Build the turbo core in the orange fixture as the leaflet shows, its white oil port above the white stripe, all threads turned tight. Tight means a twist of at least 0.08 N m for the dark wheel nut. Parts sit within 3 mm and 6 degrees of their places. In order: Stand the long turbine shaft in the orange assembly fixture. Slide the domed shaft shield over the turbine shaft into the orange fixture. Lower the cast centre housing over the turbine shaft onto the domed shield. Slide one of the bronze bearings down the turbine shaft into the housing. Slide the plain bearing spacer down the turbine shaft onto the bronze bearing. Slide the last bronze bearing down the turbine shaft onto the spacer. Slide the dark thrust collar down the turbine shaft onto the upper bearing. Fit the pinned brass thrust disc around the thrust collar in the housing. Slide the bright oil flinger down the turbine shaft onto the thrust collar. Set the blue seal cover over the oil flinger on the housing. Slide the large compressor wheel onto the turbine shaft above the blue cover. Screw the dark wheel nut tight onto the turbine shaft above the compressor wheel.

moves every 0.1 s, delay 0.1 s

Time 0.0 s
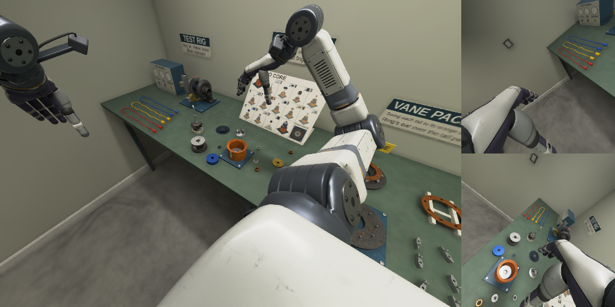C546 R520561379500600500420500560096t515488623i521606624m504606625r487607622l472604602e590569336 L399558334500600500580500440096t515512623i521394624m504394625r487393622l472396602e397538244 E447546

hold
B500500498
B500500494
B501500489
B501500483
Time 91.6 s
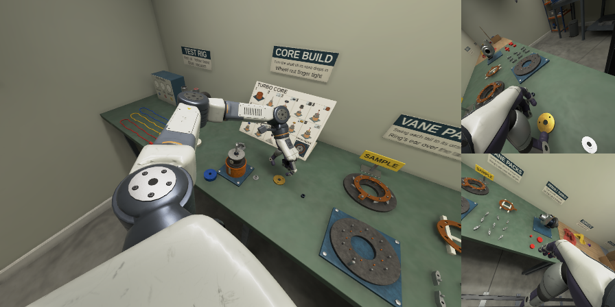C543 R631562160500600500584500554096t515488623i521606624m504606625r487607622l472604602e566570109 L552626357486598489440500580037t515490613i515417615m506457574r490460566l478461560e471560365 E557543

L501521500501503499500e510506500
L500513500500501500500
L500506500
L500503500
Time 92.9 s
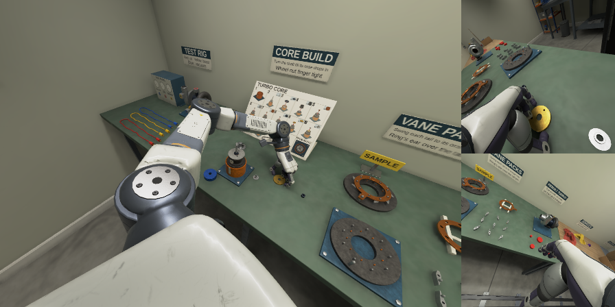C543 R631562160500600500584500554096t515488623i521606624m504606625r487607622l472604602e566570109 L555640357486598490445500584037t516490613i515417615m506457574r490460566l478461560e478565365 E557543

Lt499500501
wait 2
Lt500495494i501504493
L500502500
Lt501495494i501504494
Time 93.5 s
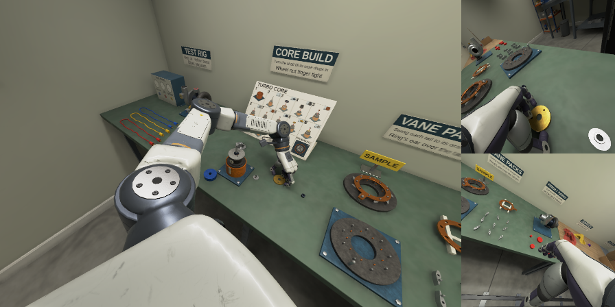C543 R631562160500600500584500554096t515488623i521606624m504606625r487607622l472604602e566570109 L554640357486599491445500584033t516487611i516420611m506457574r490460566l478461560e478565365 E557543

L500500500t500497497i500504498
Lt500496499i500505500
Lt500495499i500505500
Lt500498499i500502499
Lt501493499i501506498m501500498r500499498l501500498
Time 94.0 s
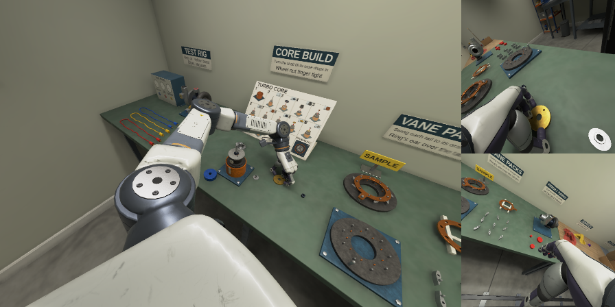C543 R631562160500600500584500554096t515488623i521606624m504606625r487607622l472604602e566570109 L554640357486599490445500584028t516483607i516423608m506457574r490460566l478461560e478565365 E557543

Lt501489497i502511496m501500497r500500497
Lt501488497i502512496l501500497
L500498500i502513496m500500497r500500497l501500497
L500494500m500500497r500500497
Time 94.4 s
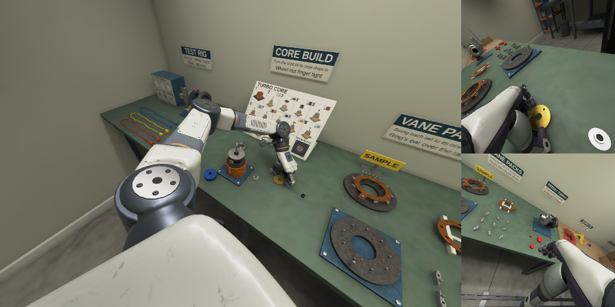C543 R631562160500600500584500554096t515488623i521606624m504606625r487607622l472604602e566570109 L554640357486598490445500584027t517483607i516423608m507457571r490460563l479461557e478565365 E557543

L500490500t500488496m500500497r500500497l501500498
L500488500m500500497r500500497l500500498
L499481500500499500500
L498472500500497500500m500500497r500499497l500500498
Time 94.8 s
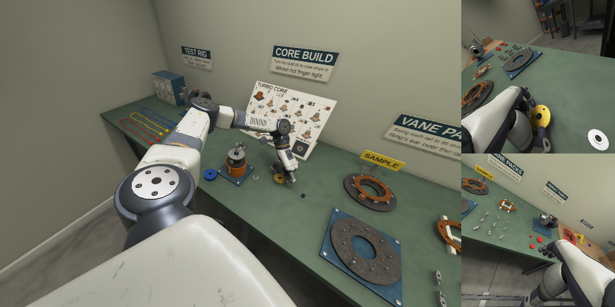C543 R631562160500600500584500554096t515488623i521606624m504606625r487607622l472604602e566570109 L554636357485598490445500583027t517482608i516423608m507457568r490460560l479461555e477564365 E557543

L495463501500493500500
L489455503500490500500t499489496m500500497l500499498e474479501
L482452505500487500500
L476453507500486500500m500499498r499499499
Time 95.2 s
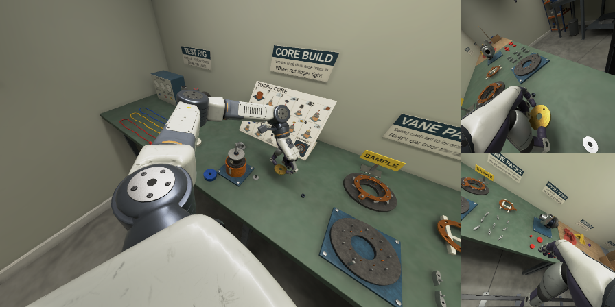C543 R631562160500600500584500554096t515488623i521606624m504606625r487607622l472604602e566570109 L551620357487599489436500577027t517482607i516423608m507457565r490459558l479460552e469558365 E557543

L470458508499485500500
L465462510499484500500m500499499l500499499
L462468511500483500500m500499499r500499499
L459472511500484501500
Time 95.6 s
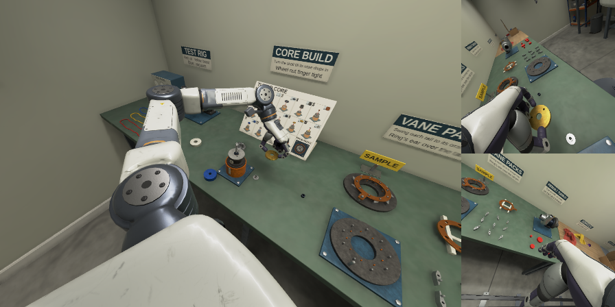C543 R631562160500600500584500554096t515488623i521606624m504606625r487607622l472604602e566570109 L538603361490599486420500561028t517482607i516423608m507456563r490459557l478459552e451553363 E557543

L455477512500485501500
L452482513500485500500
L453488513500487500500
L457495512499490500500
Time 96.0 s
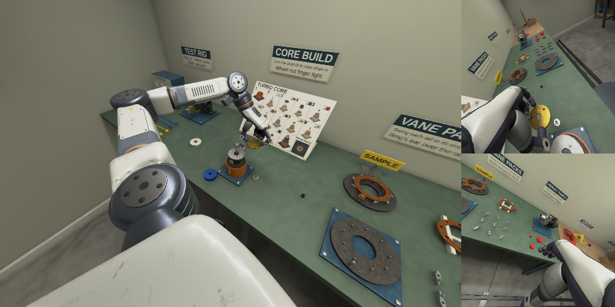C543 R631562160500600500584500554096t515488623i521606624m504606625r487607622l472604602e566570109 L520594366493599485409500541028t517482607i516423608m507455562r490458556l478459551e431553355 E557543

L466499510499493500500
L477502506500496501500
L487502503500498501500
L494502502
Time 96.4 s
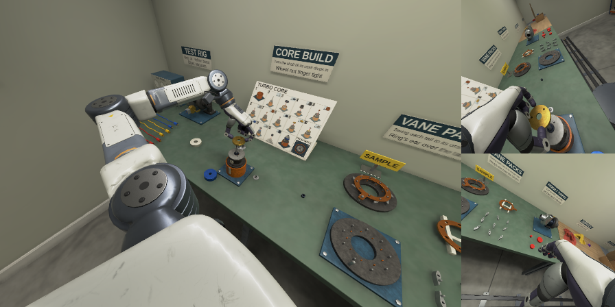C543 R631562160500600500584500554096t515488623i521606624m504606625r487607622l472604602e566570109 L507594369494599484406500533028t517482607i516423608m507455562r490458556l478459551e420555347 E557543

L497501502
hold
hold
hold
L500502500501500499500
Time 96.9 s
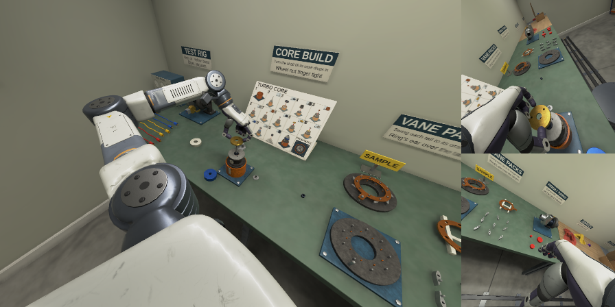C543 R631562160500600500584500554096t515488623i521606624m504606625r487607622l472604602e566570109 L506594370494598483405500533028t517482607i516423608m507455562r490458556l478459551e419555346 E557543

L500506501502500498500
L499517501
L499527500
L500529500e499503499
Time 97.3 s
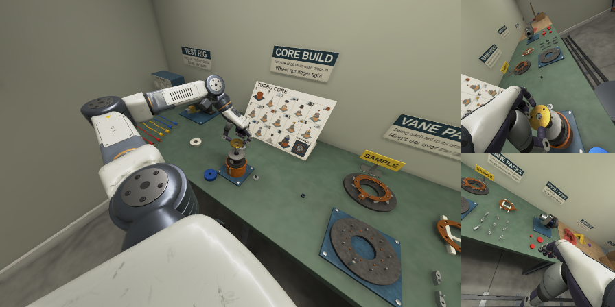C543 R631562160500600500584500554096t515488623i521606624m504606625r487607622l472604602e566570109 L506599371496599485405501533028t517482607i516423608m507455562r490458556l478459551e418555345 E557543

L500524500
L500515500
L500507500
hold
